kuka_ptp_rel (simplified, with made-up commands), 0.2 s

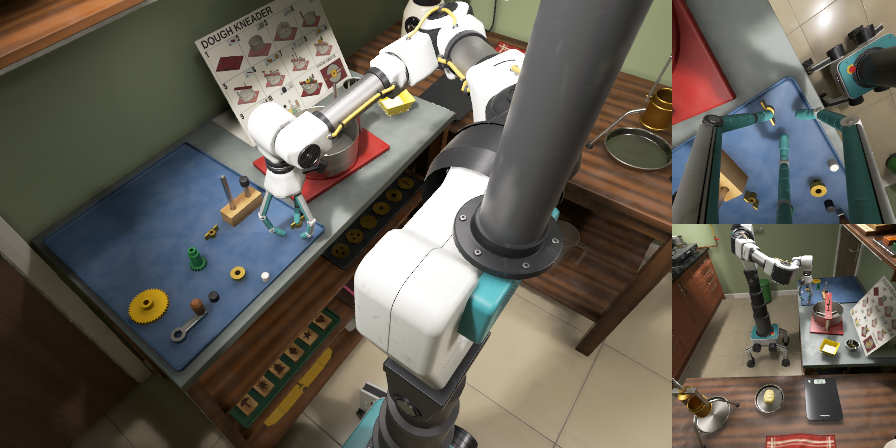R joints 75 50 -100 127 69 -80 -38, 441 -154 867, 0 0 -100, -48 88 0, 40, tips 0 -26 199, 23 13 199, -22 13 200. Torso joints 424. Base. Camera -73 263 1677, 43 -47 -78, -77 -63 -5

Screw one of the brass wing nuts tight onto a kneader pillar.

PTP_REL {A1 0.10, A2 -1.01, A3 0.24, A4 -0.77, A5 0.35, A6 -0.19, A7 0.16}
GRIP(39.7)
